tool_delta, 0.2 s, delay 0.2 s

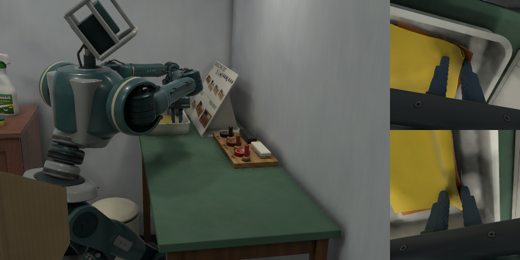R -73 547 1895, 1 100 1, 98 -2 18, 18. L -107 546 2090, 0 100 0, 98 0 19, 18. Base. Camera 584, 0 29 96, 100 -1 0

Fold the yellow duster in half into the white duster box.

R500512482 L500512482500500500500 B500500500
